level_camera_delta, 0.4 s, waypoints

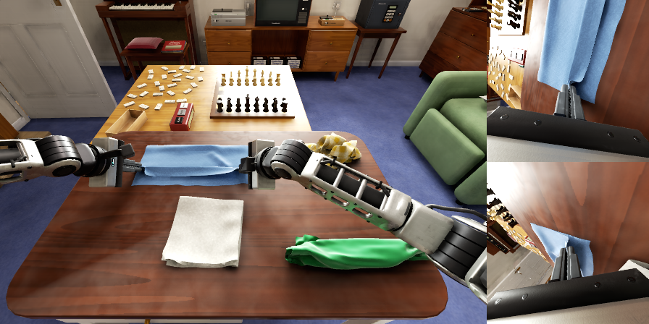R 1 443 406, -42 72 55, 0 61 -79, 2. L -294 444 413, 21 78 60, 0 61 -79, 2. Base. Head 0 46. Camera 1277, 0 72 70, 100 0 0

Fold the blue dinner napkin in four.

R500512490501500500502 L500512490501499500502 B500500500
